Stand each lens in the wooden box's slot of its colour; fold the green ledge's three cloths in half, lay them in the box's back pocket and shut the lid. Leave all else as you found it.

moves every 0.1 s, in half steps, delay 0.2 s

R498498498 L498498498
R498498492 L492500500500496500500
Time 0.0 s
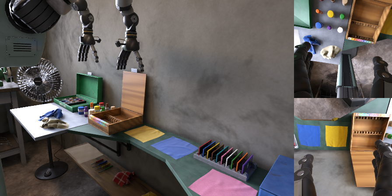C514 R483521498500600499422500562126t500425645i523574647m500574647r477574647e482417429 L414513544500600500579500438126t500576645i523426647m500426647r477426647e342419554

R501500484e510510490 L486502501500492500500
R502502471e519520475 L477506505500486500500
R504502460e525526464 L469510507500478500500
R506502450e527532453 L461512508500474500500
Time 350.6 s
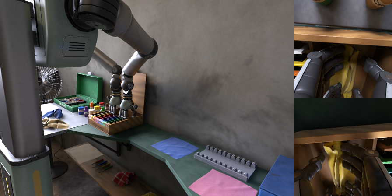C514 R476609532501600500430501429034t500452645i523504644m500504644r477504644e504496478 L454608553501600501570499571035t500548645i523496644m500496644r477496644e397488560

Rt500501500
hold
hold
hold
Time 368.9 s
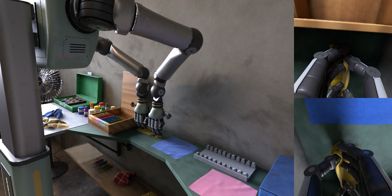C514 R520608493501600501430502429001t500486645i523497645m500504648r477498646e544489440 L499607514502600502570497571000t500512646i523504644m500495648r477503646e440494534

hold
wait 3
Rt500506497i500503501m500495497r500501500 Lt500493497i500496501m500506497r500498500
Rt500497499i500515502m500508499r500514501 Lt500504499i500484503m500493499r500485502
Rt500487500i500522502m500515499r500520501 Lt500514499i500475502m500481499r500476501
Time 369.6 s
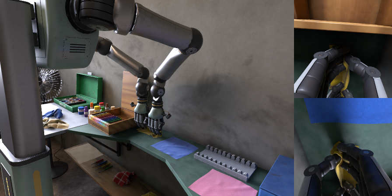C514 R520608493501600501430502429001t500486645i523498645m500504648r477498646e544489441 L499607515502600502570497571000t500512646i523504644m500495648r477503646e440494534

Rt500484500i500524501m500520499r500524500 Lt500518500i500473501m500483499r500473501
Ri500519501m500519500r500519501 Lm500484499
Rt500492500i500512500m500512500r500513500 Lt500509500i500488500m500490500r500488500
hold
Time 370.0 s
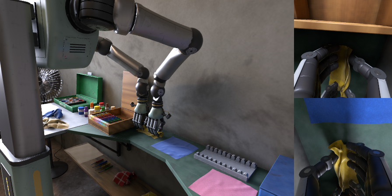C514 R520608493501600501430502429025t500476645i523519646m500519647r477518646e544489441 L499607515502600502570497571026t500523645i523481647m500480647r477480647e440494534

Ri500503500
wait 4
R498496498 L496496499
R498494498 L496494499
R495488497 L496488499
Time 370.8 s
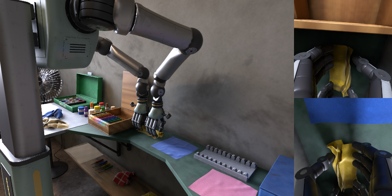C514 R520608493501600501430502429039t500471645i523527647m500528647r477528647e544489441 L499607515502600502570497571039t500529645i523472647m500473647r477472647e440494534

R493482495 L493484497
R492478493e504484499 L491478494
R490474492e504484499 L488474492
R485472489e505482497 L485472489
